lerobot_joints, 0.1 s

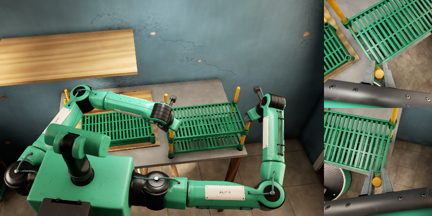R joints 80 90 -62 87 105 -87 -37, 516 -637 247, 35 26 -90, 59 -81 -1, 15. L joints 98 -17 -79 90 -109 93 -104, 431 -288 245, 40 -21 -89, -49 -87 -2, 15. Torso joints 560. Base. Camera -440 -330 1363, 66 7 -75, 10 -99 0
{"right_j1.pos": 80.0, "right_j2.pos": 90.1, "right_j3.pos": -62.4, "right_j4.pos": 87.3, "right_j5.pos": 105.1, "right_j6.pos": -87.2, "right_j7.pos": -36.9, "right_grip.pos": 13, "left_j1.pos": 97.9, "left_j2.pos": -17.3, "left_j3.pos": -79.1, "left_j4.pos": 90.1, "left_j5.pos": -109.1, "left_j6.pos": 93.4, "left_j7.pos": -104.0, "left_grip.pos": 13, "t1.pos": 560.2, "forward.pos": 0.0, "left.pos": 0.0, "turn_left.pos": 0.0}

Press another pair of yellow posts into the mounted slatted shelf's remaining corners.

{"right_j1.pos": 78.5, "right_j2.pos": 90.7, "right_j3.pos": -63.3, "right_j4.pos": 87.8, "right_j5.pos": 105.5, "right_j6.pos": -84.9, "right_j7.pos": -37.6, "right_grip.pos": 0, "left_j1.pos": 96.8, "left_j2.pos": -17.1, "left_j3.pos": -80.5, "left_j4.pos": 90.7, "left_j5.pos": -110.0, "left_j6.pos": 92.5, "left_j7.pos": -103.4, "left_grip.pos": 0, "t1.pos": 560.2, "forward.pos": -0.2, "left.pos": 0.1, "turn_left.pos": 0.0}
